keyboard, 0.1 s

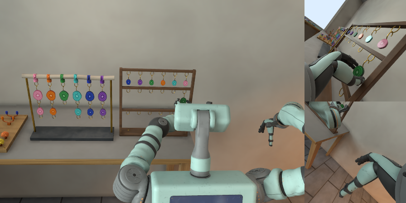R 530 683 1016, 0 100 0, -8 0 100, 81, tips 13 -10 103, 18 89 104, 3 90 105. L 200 684 1318, -7 0 100, 99 10 7, 35, tips 13 -16 104, 18 -64 106, 3 -64 105. Base. Camera 1707, 3 47 88, 100 -6 0

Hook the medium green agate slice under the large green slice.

-
